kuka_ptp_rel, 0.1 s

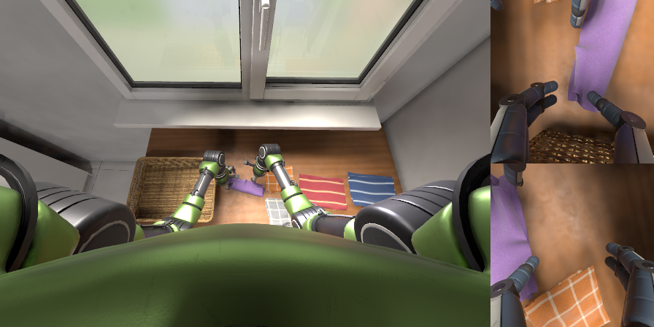R joints -19 0 77 22 -92 27, 427 -56 60, 31 13 -94, 92 -28 26, 100, tips 0 -60 146, 12 58 147, -12 57 147. L joints -16 -6 82 16 -99 2, 376 75 56, 22 -29 -93, -96 10 -26, 44, tips 0 31 146, 12 -29 147, -12 -30 146. Torso joints 786. Base. Head 0 69. Camera 89 0 1016, 36 0 -93, 0 -100 0

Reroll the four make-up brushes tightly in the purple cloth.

R: GRIP(100.6)
L: PTP_REL {A1 -0.03, A2 -0.06, A3 0.07, A4 0.07, A5 0.64, A6 0.09}
L: GRIP(43.6)
